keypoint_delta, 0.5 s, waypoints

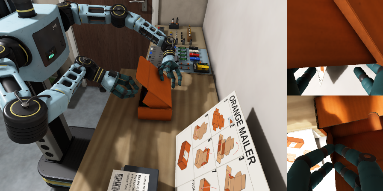R -43 494 590, 88 47 -9, 19 -16 97, 0, tips 18 -7 131, 19 7 132, -19 5 131, -19 -12 131. L 129 530 708, 0 37 -93, 67 69 27, 72, tips 19 43 131, 19 -45 131, -19 -43 132, -19 43 131. Base. Camera 634, 0 66 75, 100 0 0

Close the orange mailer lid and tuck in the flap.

R500474549488521496496509489t500503498i500495497m500496498r500507498 L500500499492490497512512505t500500500i500506501m500500500r500500500
